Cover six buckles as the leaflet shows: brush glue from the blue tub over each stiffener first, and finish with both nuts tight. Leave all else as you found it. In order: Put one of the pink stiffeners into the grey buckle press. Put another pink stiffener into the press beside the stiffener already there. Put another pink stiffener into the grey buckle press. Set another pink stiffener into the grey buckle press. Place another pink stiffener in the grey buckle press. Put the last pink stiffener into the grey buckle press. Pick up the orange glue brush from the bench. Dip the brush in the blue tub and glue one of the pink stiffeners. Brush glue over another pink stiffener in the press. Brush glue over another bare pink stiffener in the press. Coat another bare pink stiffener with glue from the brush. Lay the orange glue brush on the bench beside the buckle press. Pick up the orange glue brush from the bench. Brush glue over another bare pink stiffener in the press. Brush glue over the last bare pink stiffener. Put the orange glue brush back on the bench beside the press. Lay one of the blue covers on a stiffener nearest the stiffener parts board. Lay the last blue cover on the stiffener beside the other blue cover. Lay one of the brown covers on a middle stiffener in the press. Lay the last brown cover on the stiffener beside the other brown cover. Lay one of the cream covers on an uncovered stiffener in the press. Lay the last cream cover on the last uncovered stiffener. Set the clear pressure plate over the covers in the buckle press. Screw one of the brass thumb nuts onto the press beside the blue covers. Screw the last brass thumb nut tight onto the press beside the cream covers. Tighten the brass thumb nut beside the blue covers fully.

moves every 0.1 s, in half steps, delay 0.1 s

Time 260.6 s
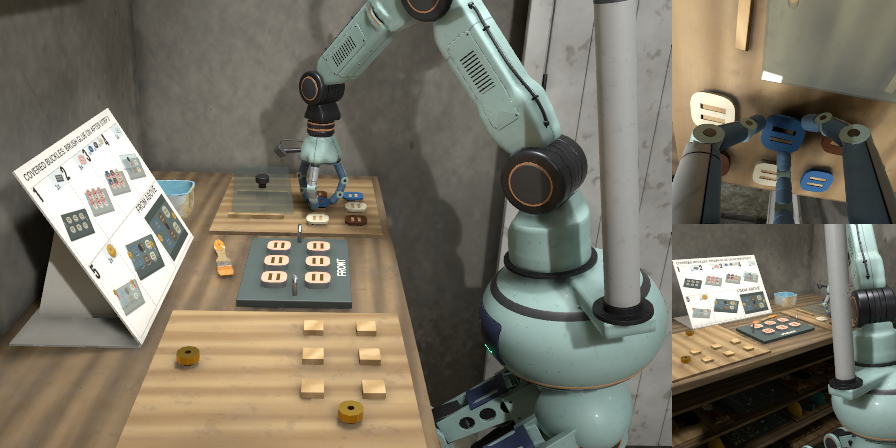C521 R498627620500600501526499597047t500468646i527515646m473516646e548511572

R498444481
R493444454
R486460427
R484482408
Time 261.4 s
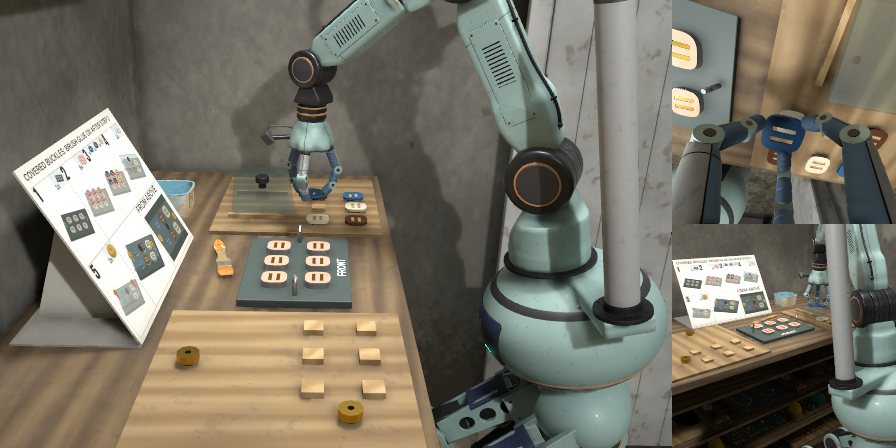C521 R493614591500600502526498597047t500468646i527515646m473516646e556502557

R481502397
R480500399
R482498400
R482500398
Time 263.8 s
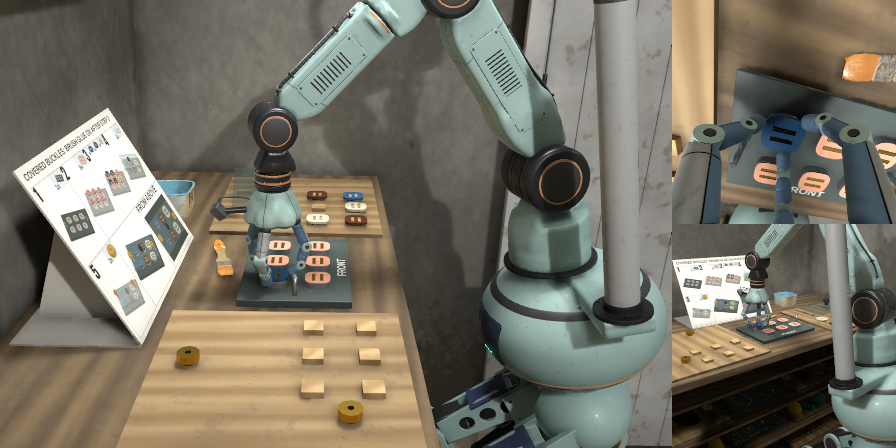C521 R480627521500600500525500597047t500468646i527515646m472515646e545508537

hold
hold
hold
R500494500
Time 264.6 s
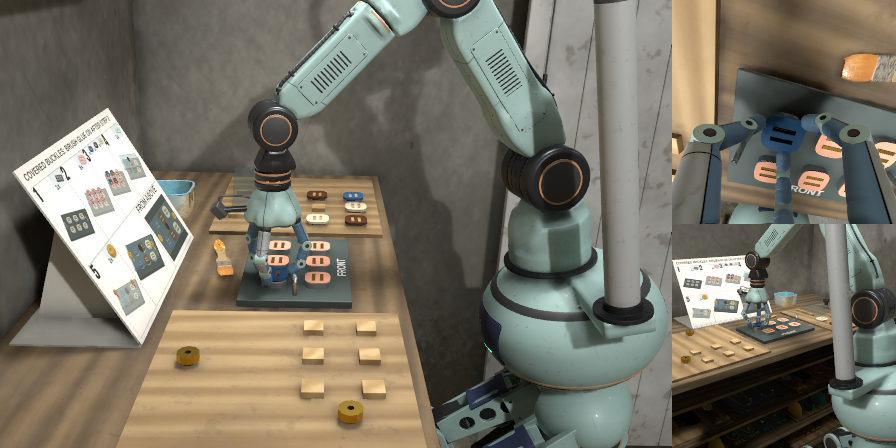C521 R480626521500600500525500597047t500468646i527515646m472515646e546508537

hold
R501504498
R502506496503498499500
R501508498
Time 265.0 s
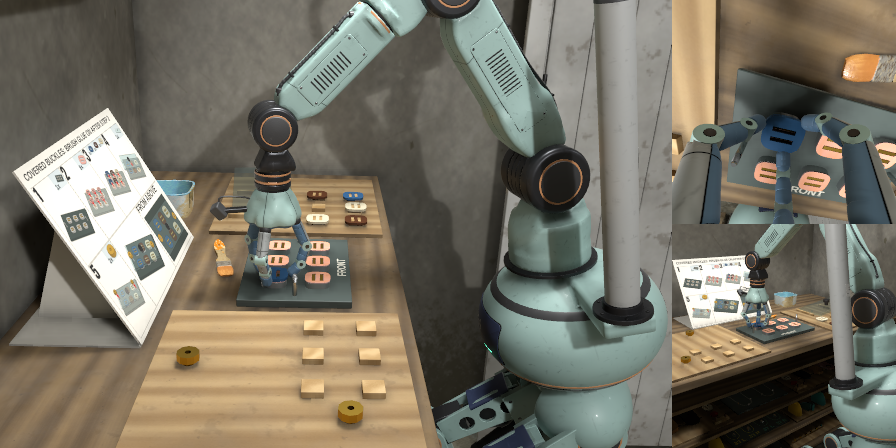C521 R480627521500600500524500597047t500468646i527515646m472515646e545508537

R500508500
hold
R502502501i489493496m512495496
hold
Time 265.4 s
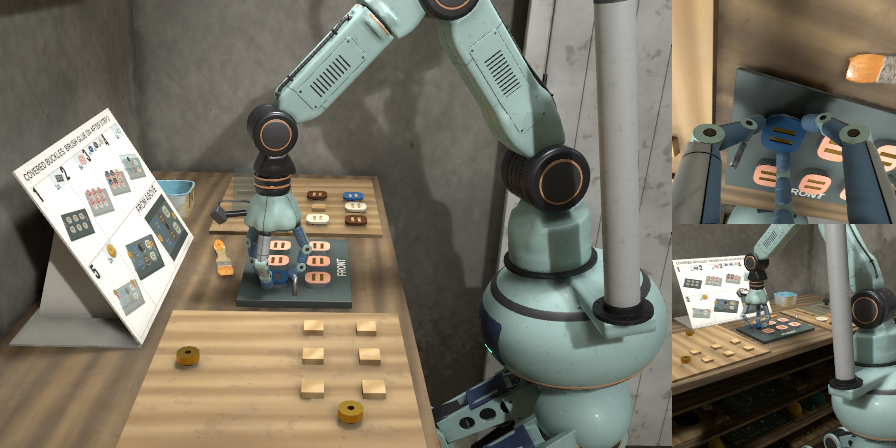C521 R480628521501600501524499597047t500468646i527515646m472515646e545509537

hold
Rt500507497i491495497m509496497
Rt500502499i497498499m503498499
Rt500499500i501501500m499500500
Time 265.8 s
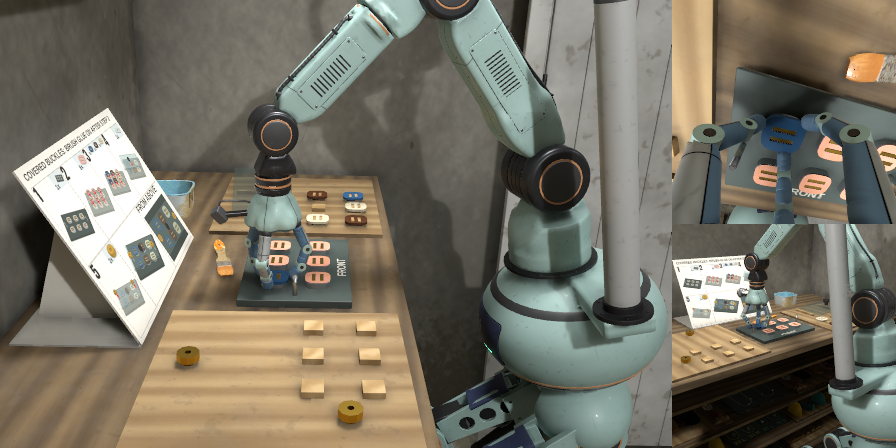C521 R480628521501600501524499597047t500468646i527515646m473516646e545509537

Rt500497500i503502500m497501500
Rt500496500i503502500m496502500
hold
Ri502502500
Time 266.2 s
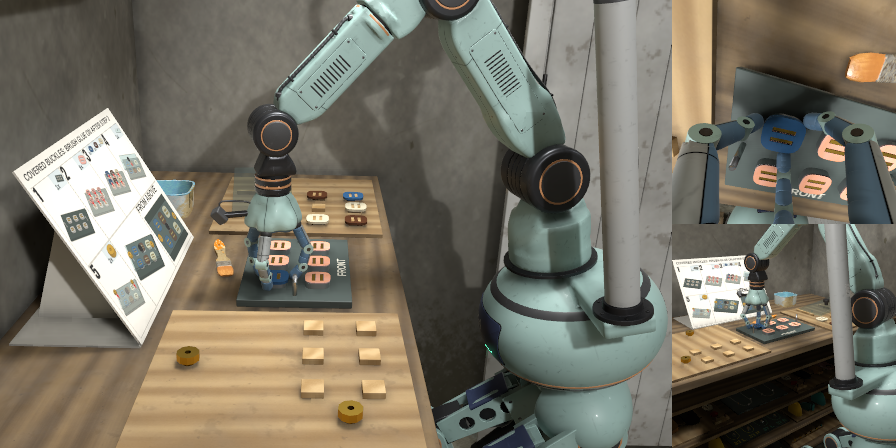C521 R480628521501600501524499597054t500465646i530517646m470517646e545509537

Ri502501500m499501500
R500496500
R500478500t500499500i501501500m499501500
R501456503500498500500
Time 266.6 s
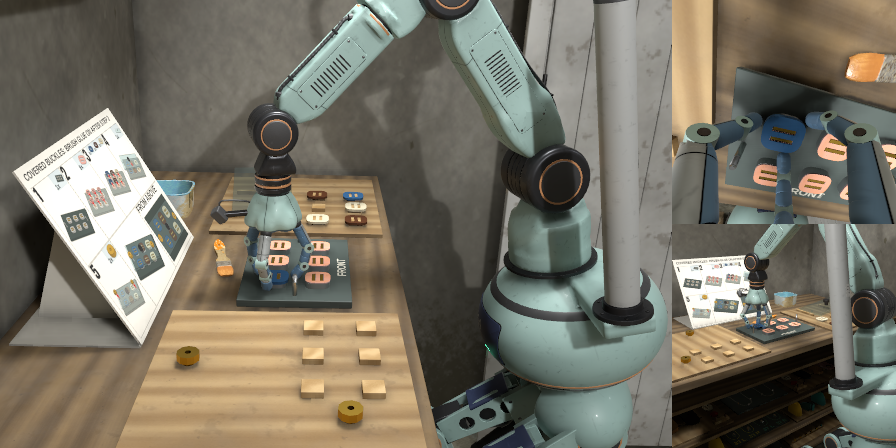C521 R480627521501600501524499597057t500463646i532518646m468518646e545509537

R507438519500492500500
R514436540500488500500
R522458569500488500500
R528486589500490500500
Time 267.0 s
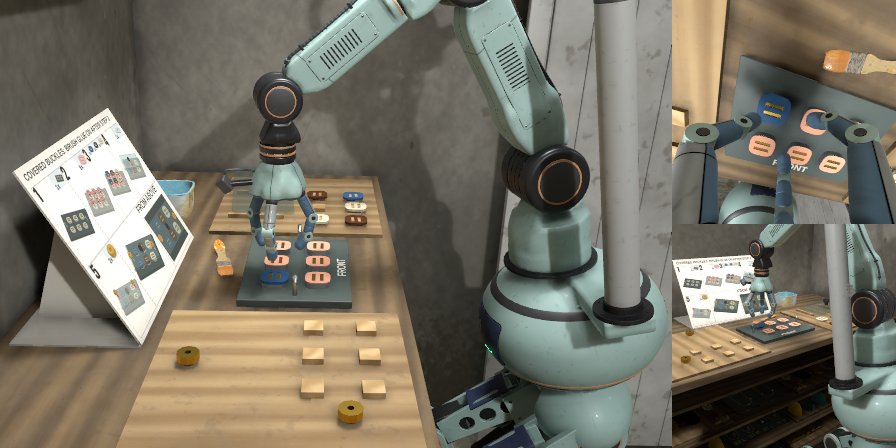C521 R482615527500600501518499598059t500463646i532519646m467519646e552504539

R529500596500490500500
R532502600502488501500
R532500600503488499500
R530498599503488499500
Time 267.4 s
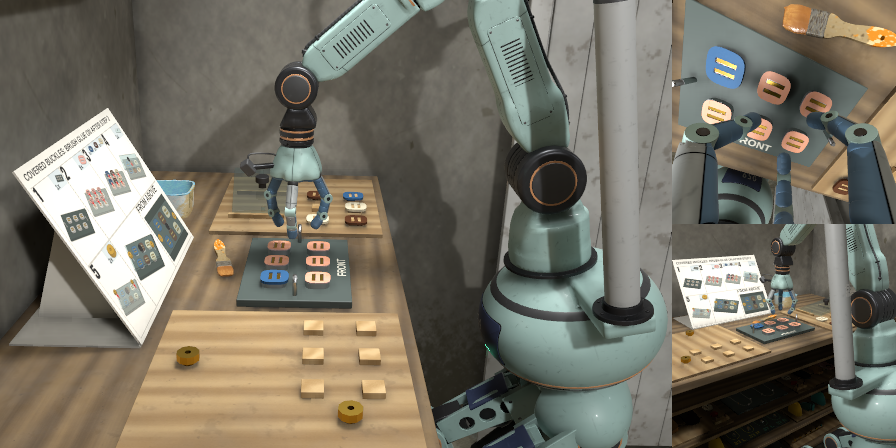C521 R489614549500600501509499600059t500463646i532519646m467519646e559500545

R530500599501488498500
R532500600500490500500
R532500600502490501500
R530500599502488501500
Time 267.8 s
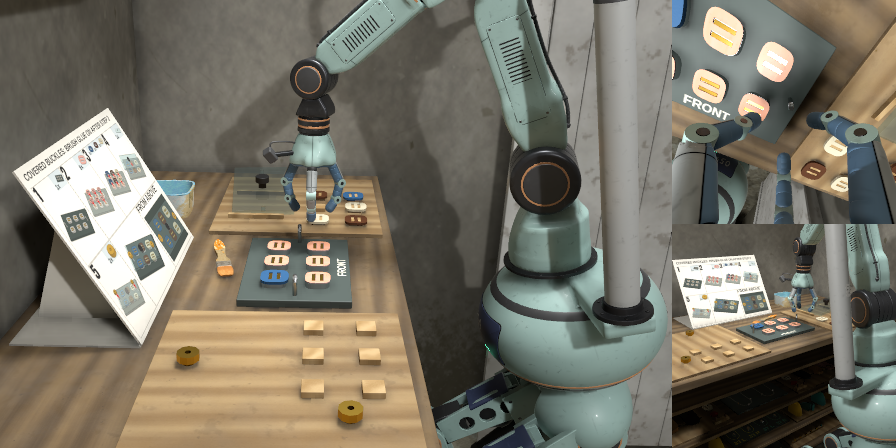C521 R496614571500600500501500600059t500463646i532519646m467519646e562499549

R530500599503488499500
R530500599503490499500
R531500597503490499500
R530500599503488499500
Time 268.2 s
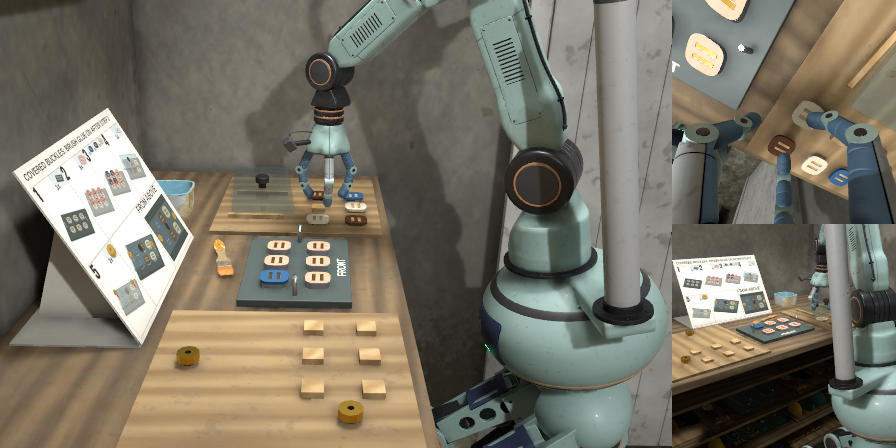C521 R503614592500600500493500600059t500463646i532519646m467519646e563499553

R530502599502488501500
R530500599502488501500
R532500600503488499500
R530500599503490499500
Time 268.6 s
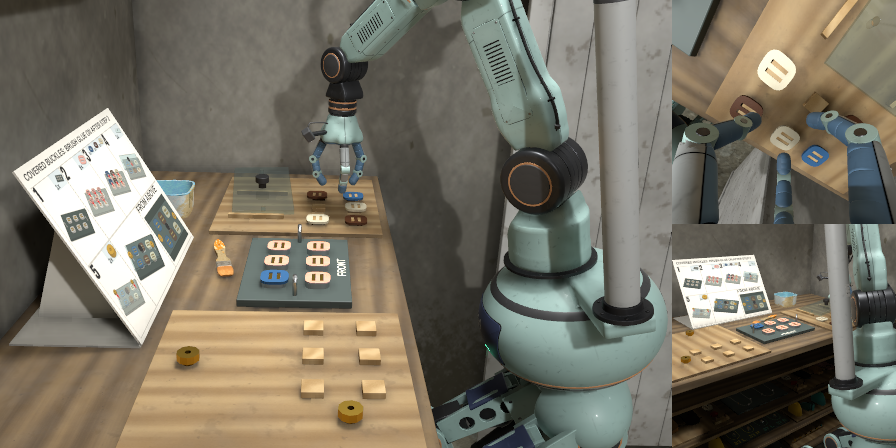C521 R510614614500600501484499599059t500463646i532519646m467519646e561501561

R529502596503488499500
R529508592503486499500
R523524576
R517538553500496500500
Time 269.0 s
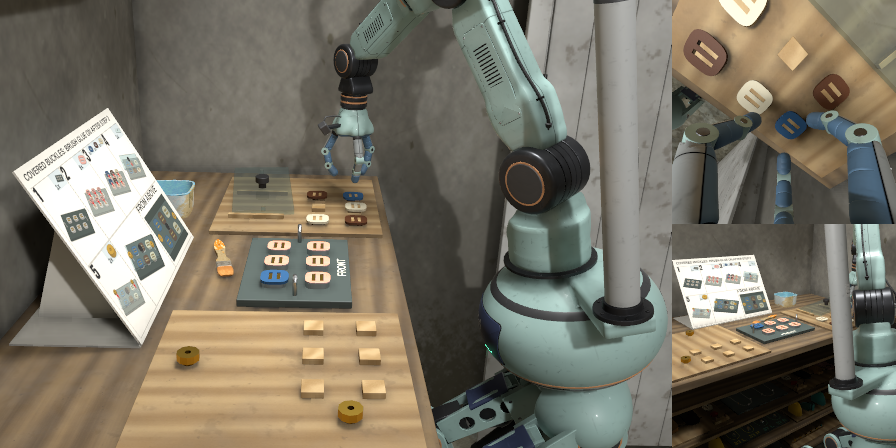C521 R516616635500600501475499597059t500463646i532519646m467519646e558505571

R508538526
R501532507
R500518500
hold
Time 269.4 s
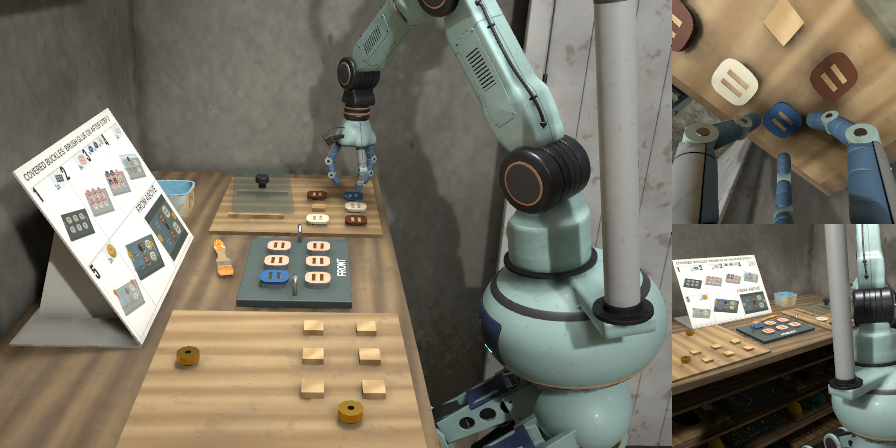C521 R518623640500600501474499596059t500463646i532519646m467519646e556509579

hold
R501516498
R502530496
R501532498
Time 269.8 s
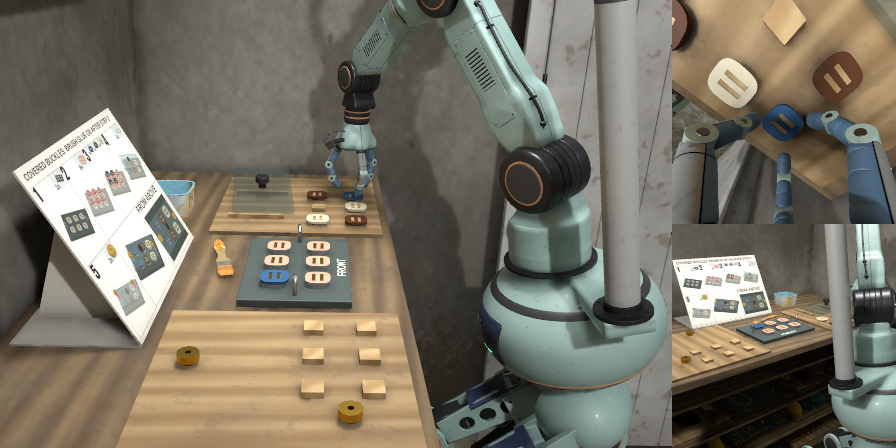C521 R518626639500600501474499597059t500463646i532519646m467519646e555510579

R501526498503500499500
R501514498
R501504498500500500500
hold
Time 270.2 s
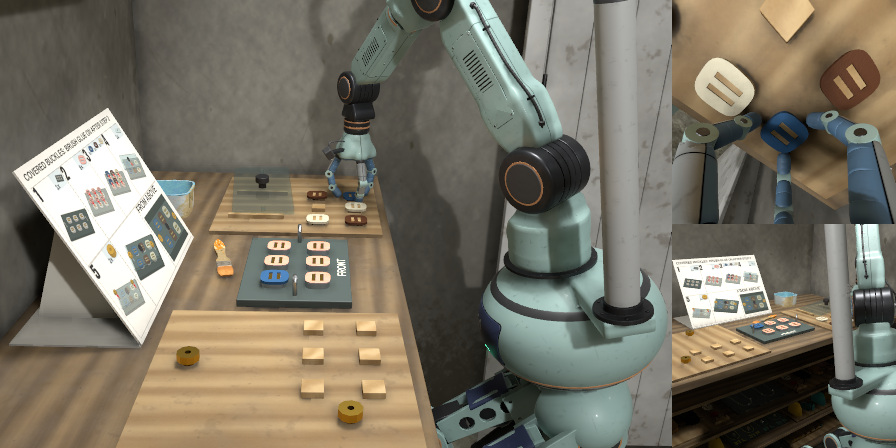C521 R518630639501600502474498596059t500463646i532519646m467519646e553511581

hold
R499500502t500504500i496498500m504498500
hold
Ri496498500
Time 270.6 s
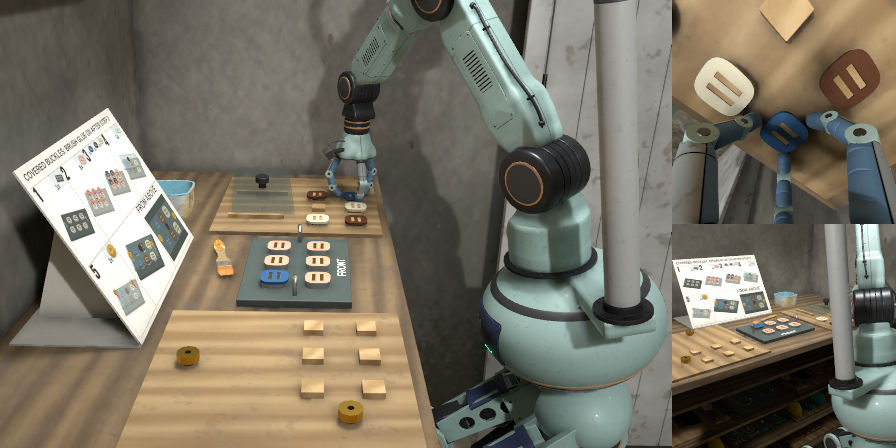C521 R518630639500600502474499596056t500464646i531518646m469518646e553511581

Rt500504500i496498500m504498500
Ri496498500m504498500
Rt500501500i499499500
Rt500502500i496497499m504498499
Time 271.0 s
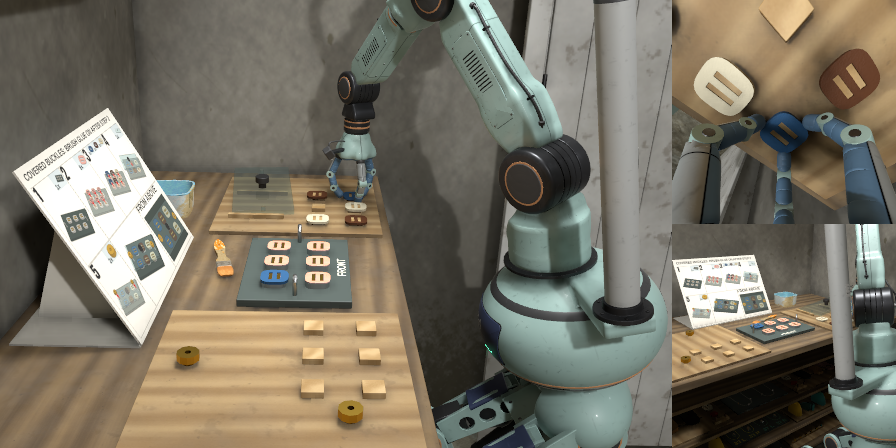C521 R518630639500600502474499596049t500467646i528517647m472516647e553511581

R500498500498500499500t500506498i491494497m508495497
R500496500t500510497i487492495m512493495
R500492500i488493495
R500486500
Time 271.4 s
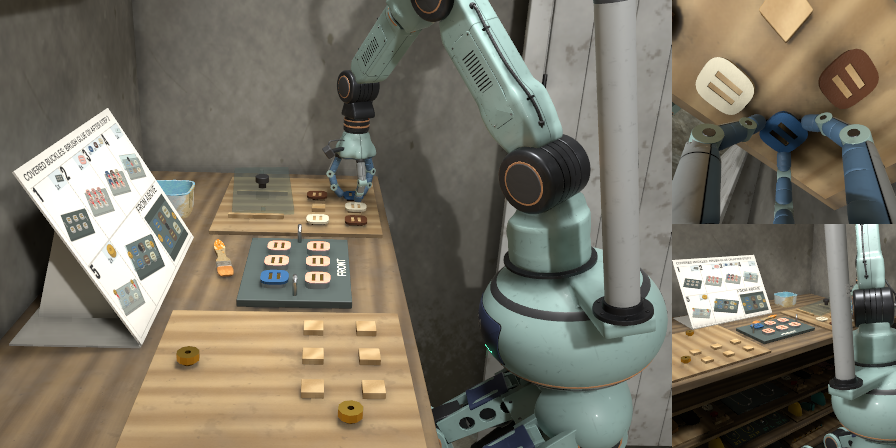C521 R518630639501600501474499597047t500468646i527515646m473516646e553511581

R500478500
R500460500i489494496
R501444494i489495496
R496440467
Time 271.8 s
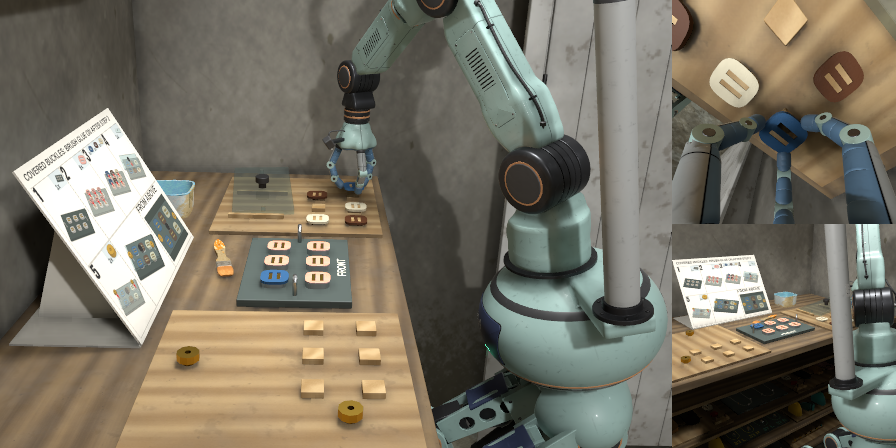C521 R518623639501600501474499597047t500468646i527515646m473516646e555510579

R489450435
R486472409
R483492396
R483500392
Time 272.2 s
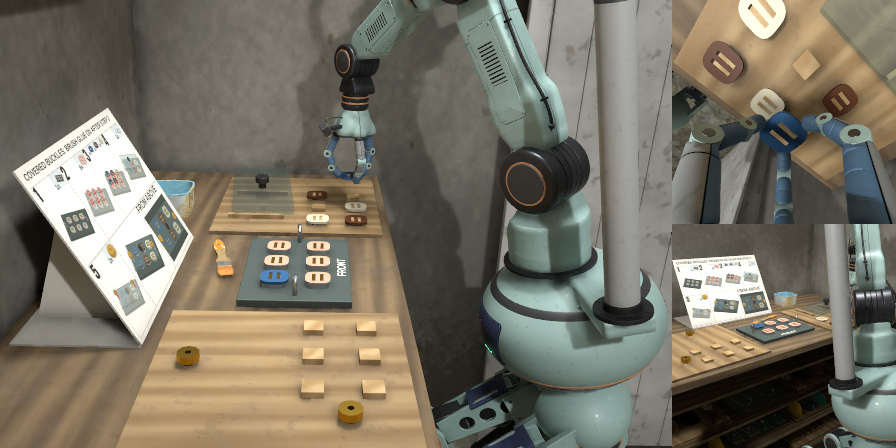C521 R516614624501600502474499597047t500468646i527515646m473515646e560503567

R483500392
R483500392
R483502392
R483502392
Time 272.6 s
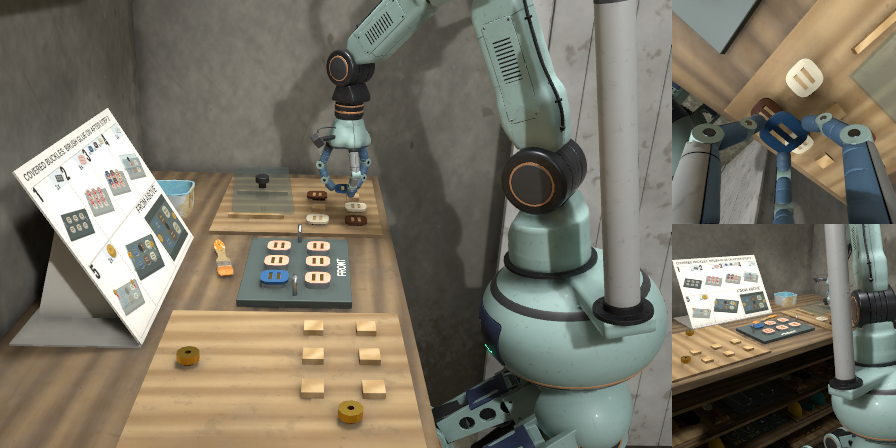C521 R512614600501600502474498596047t500468646i527516646m473515646e565499556

R483500392
R482500394
R482500394
R481500391i489494496m510493496
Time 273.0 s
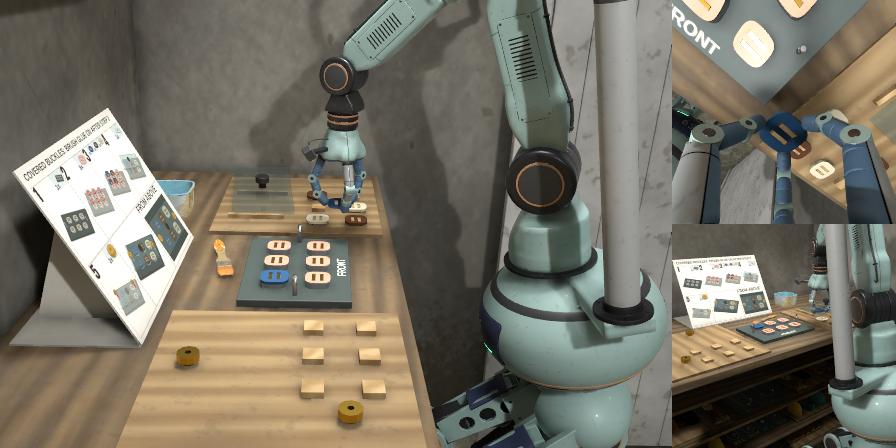C521 R508614576501600502474498596047t500468646i527516646m473515646e570496548

R481500391
R482500389
R483500392498500499500
R483500392
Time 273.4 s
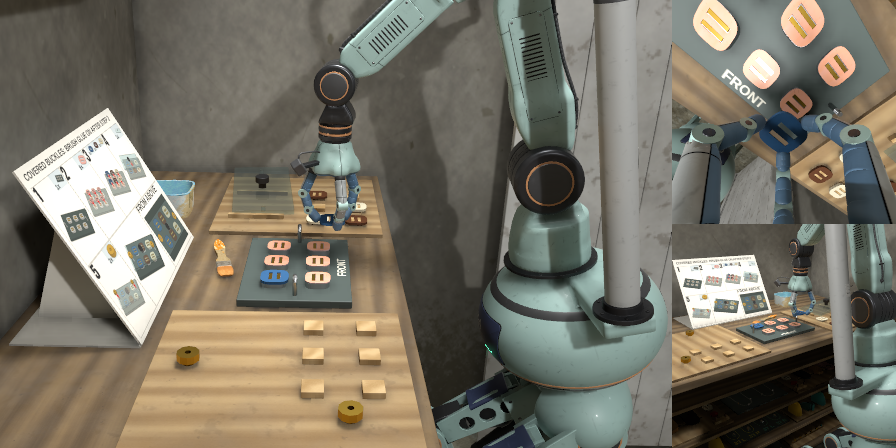C521 R505614553500600502474498596047t500468646i526516646m473515646e572496545

R481502391
R481506393
R481512402
R486534427
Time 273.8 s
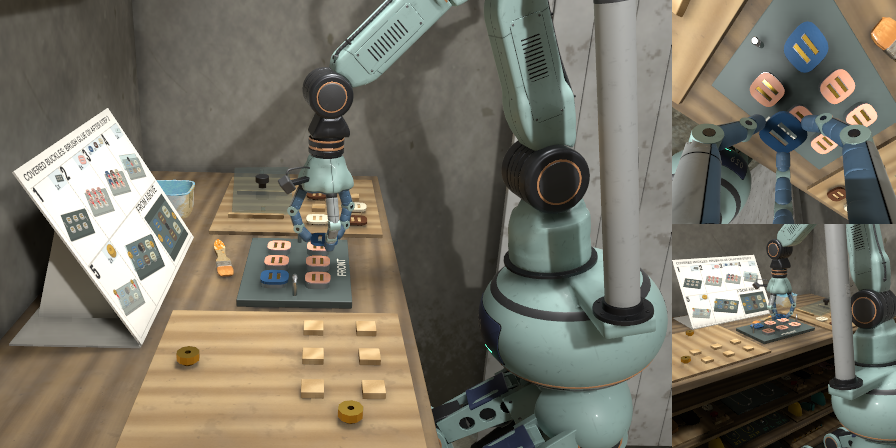C521 R501615529500600503473498596047t500468646i526516646m473515646e568497543

R491554458
R496554485i490493496m511495496
R497540496
R500520500
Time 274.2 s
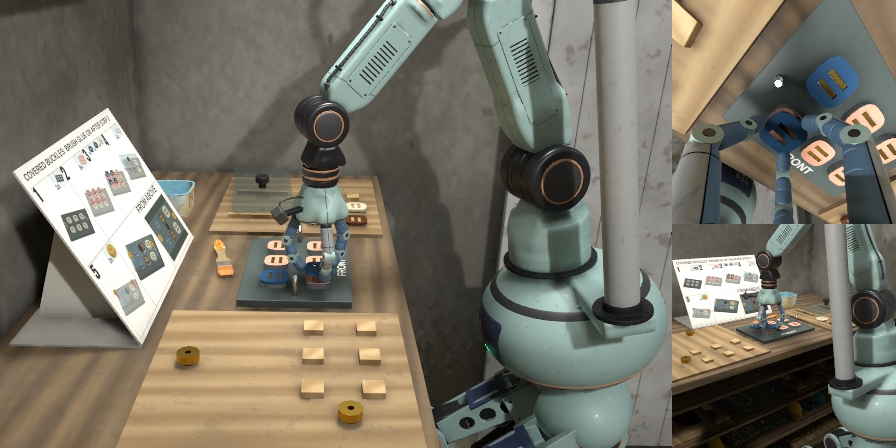C521 R499625521501600502473498596047t500468646i527515646m473515646e559500539

R500506500
hold
hold
R497502501498502499500
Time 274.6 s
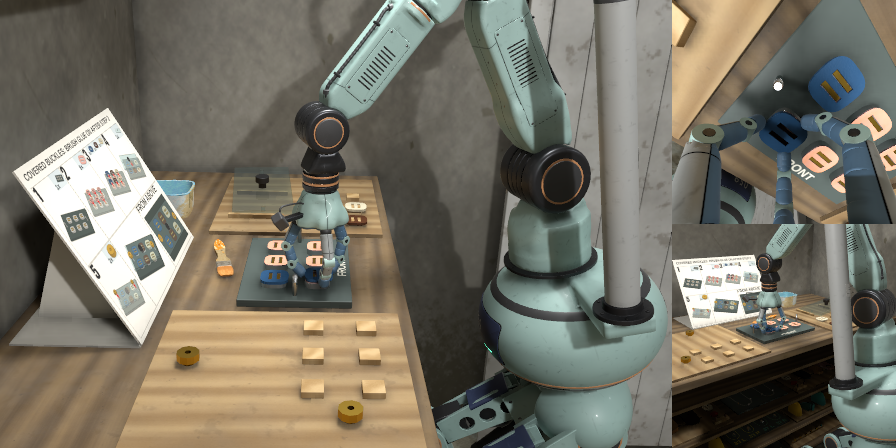C521 R499626521500600501473499596047t500468646i527514646m473516646e558501539

R497504501497504501500i489495497m510493497
R499508502
R499508502
hold
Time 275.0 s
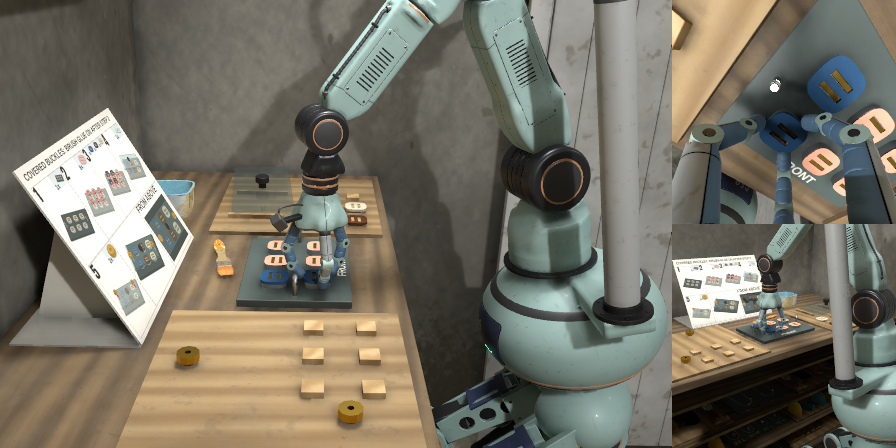C521 R499628521500600500475500597047t500468646i527515646m473515646e557501539

R500502500
hold
hold
Rt500507498i492496498m508495498
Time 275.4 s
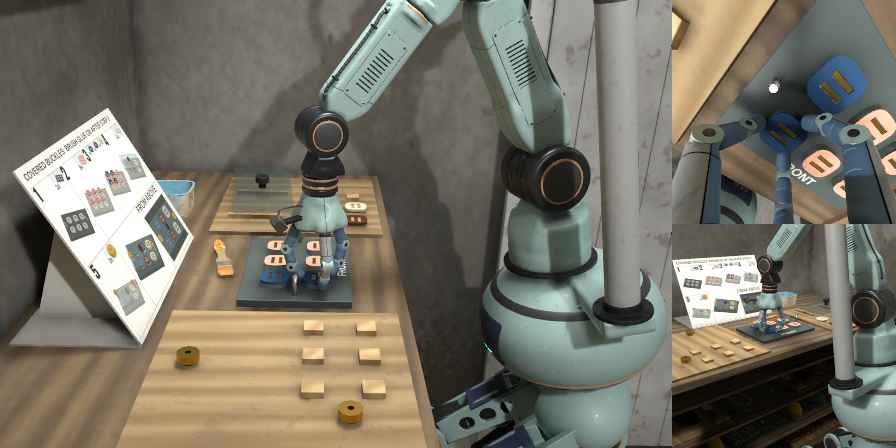C521 R499628521500600500475500597047t500468646i527515646m473515646e557502539

Rt500502499i497498499m503498499
Rt500499500i501500500m499500500
Rt500497500i503501500m497502500
Rt500496500i503502500m497502500
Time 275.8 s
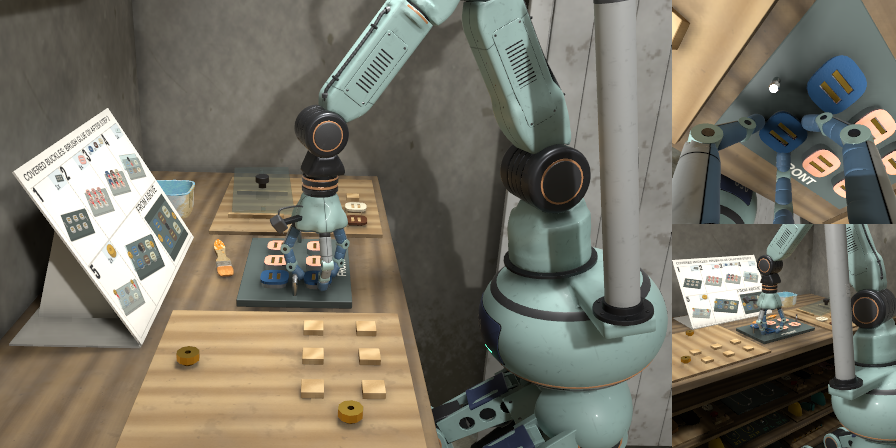C521 R499628521500600500475500597049t500467646i528516646m471516646e557502539

Rt500497500
Ri503502500m498501500
Rm498501500
R500496500
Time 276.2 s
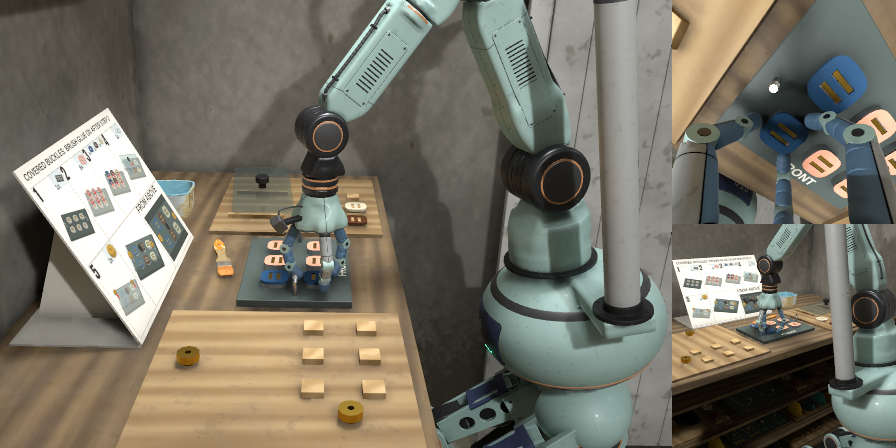C521 R499628521500600500475500597056t500463646i531518646m469518646e557502539

R500476500500498500500m499501500
R501454503500496500500
R506438520500488500500t500499500
R510436543500482500500
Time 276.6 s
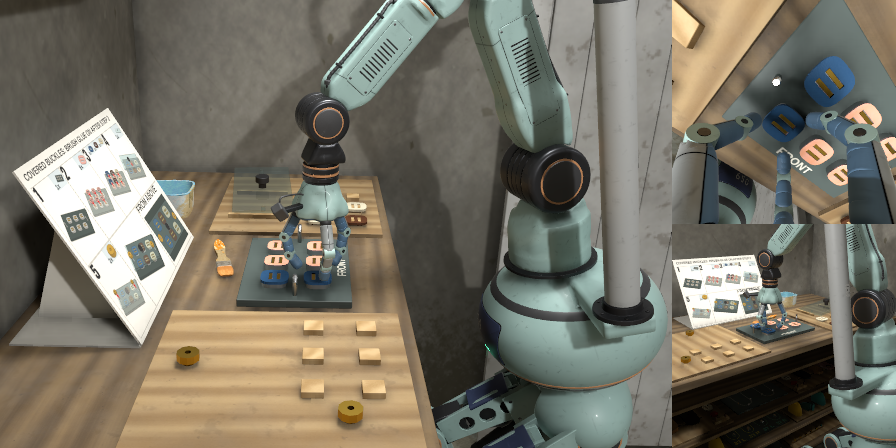C521 R499621522500600500473500596058t500463646i532518646m468518646e560500540

R518458569500480500500
R523486591501482498500
R523500600501482498500
R524502603500482500500
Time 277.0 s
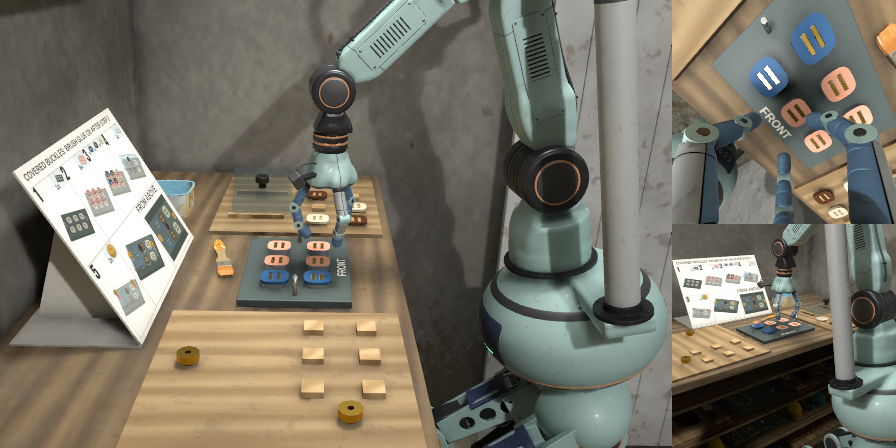C521 R503614539500600500459500591059t500462646i532518646m467519646e570496544

R527502602502482501500
R525500601503482499500
R526500603503482499500
R526502603503482499500
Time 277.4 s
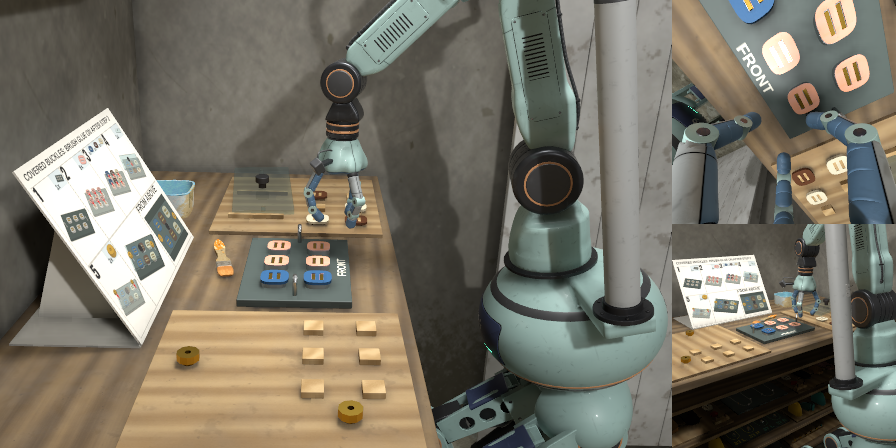C521 R509614561500600500447501585059t500462646i532518646m467519646e574495545

R526502603503482499500
R524502603503482499500
R522504602504478502500
R522510597504476502500
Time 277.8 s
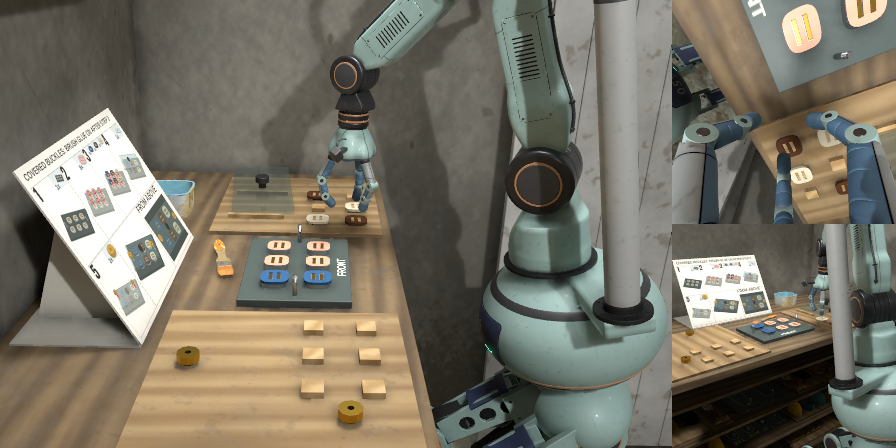C521 R515614583500600500435500576059t500462646i532518646m467519646e573495548

R520526578503486499500
R513538555
R506540529
R500534509
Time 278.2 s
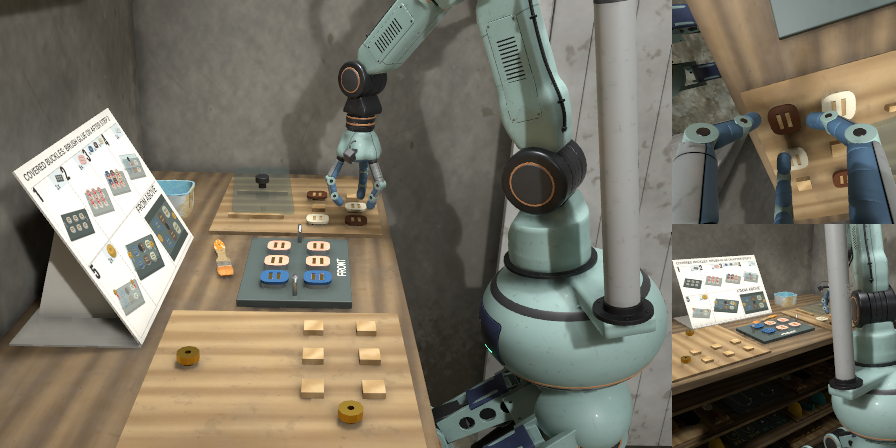C521 R518620598500600500429500570059t500462646i532518646m467519646e567498554

R500520500
R500506500
hold
hold
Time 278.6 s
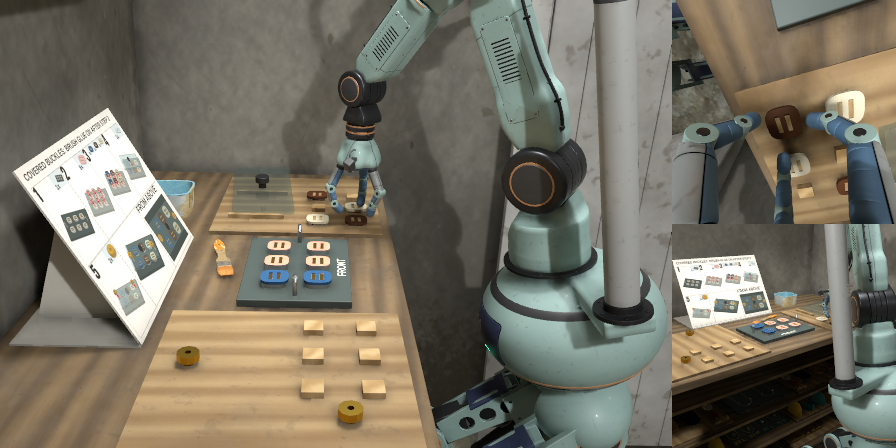C521 R518623599500600501429499570059t500462646i532518646m467519646e564499556

R500516500
R500530500500498500500
R502532501
R503524499
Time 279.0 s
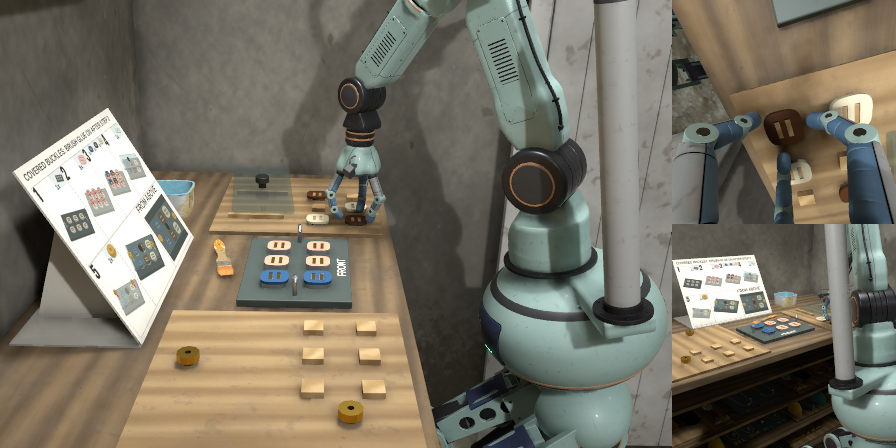C521 R518628599500600501428500570059t500462646i532518646m467519646e562500557

R503514499
R500504500
hold
hold
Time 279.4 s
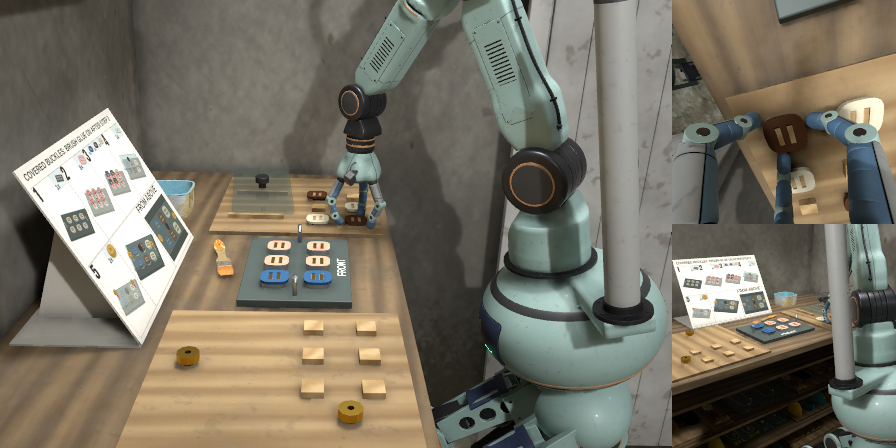C521 R519630599500600501428500570059t500462646i532518646m467519646e560501559

Rt500504500i496498500m504498500
R497498501
Rt500504500i496498500m504498500
R500500500t500504500i496498500m504498500
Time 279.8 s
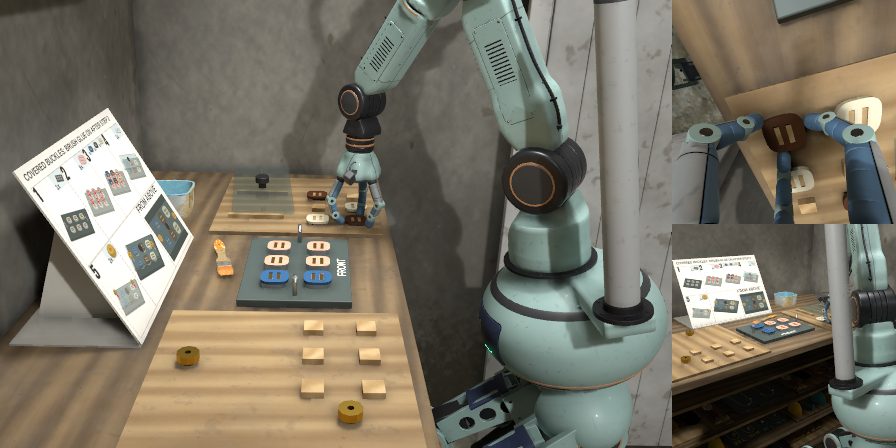C521 R519630599500600501428499570052t500466646i529517646m470517646e560501559

Rt500504500i496498500m504498500
Rt500499500i500499500m501500500
Rt500503499i495497498m505497498
R500500500t500507498i490494497m509494497
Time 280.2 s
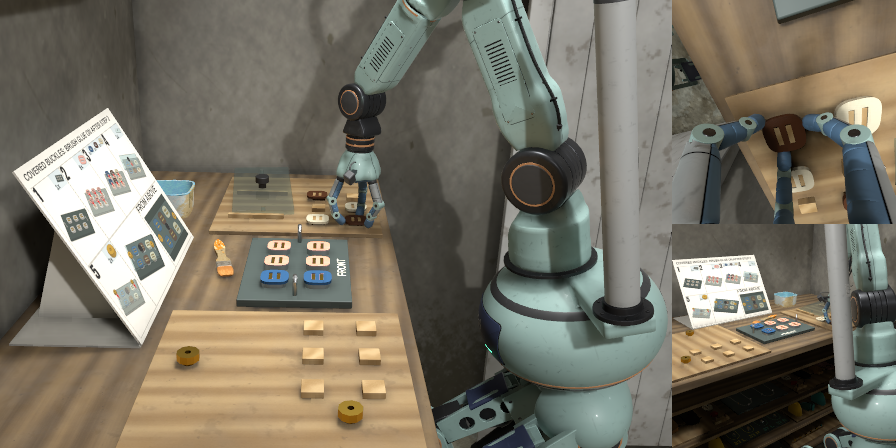C521 R519630599500600501428499570050t500467646i528516647m472516647e560501559

R500496500t500510497i487493495m512493495
R500492500t500510497m511493496
R500486500i490493496
R500478500
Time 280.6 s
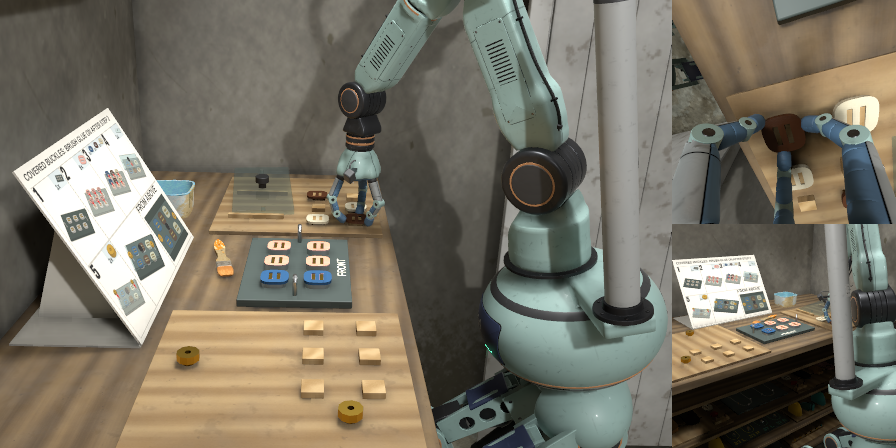C521 R519629599500600501428499570046t500467646i526516646m474515646e561501558

R501460498
R498444495
R483442472
R465450443
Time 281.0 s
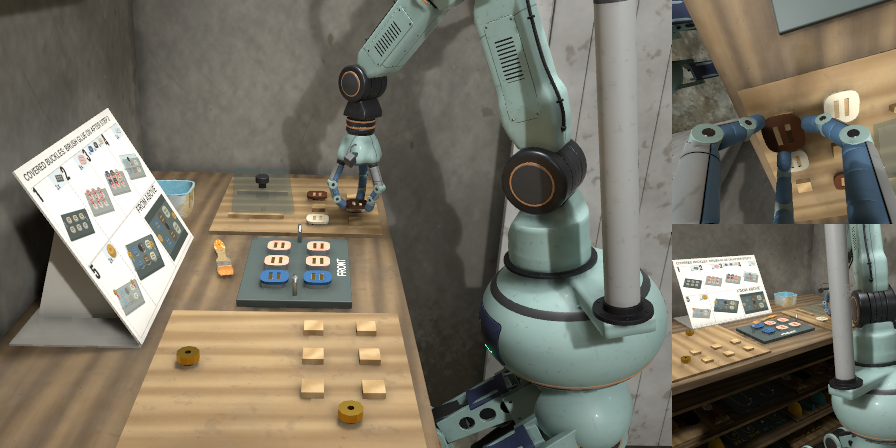C521 R518619598500600501429499570046t500467646i526515646m474515646e566498555

R451472421
R445490411
R441500410497502501500
R442502408
